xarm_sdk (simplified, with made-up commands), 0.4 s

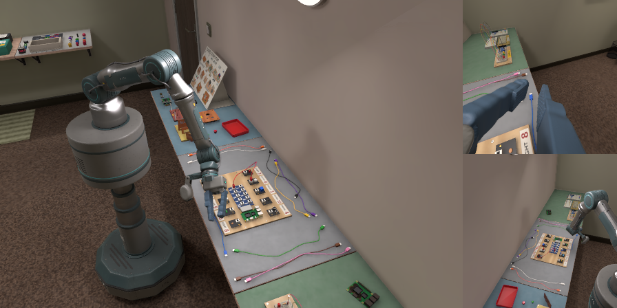R 47 -705 129, -52 -67 -52, -61 72 -32, 22. Base. Camera -499 -1428 1063, 54 60 -58, 73 -68 -3
arm.set_servo_cartesian([46.8, -705.3, 129.2, -148.7, -52.4, -165.5])
arm.set_gripper_position(208)
base.move(0.0, 0.0, 0.0)

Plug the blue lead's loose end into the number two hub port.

arm.set_servo_cartesian([42.1, -732.1, 99.9, -167.7, -61.1, -136.9])
base.move(0.1, 0.2, 0.0)
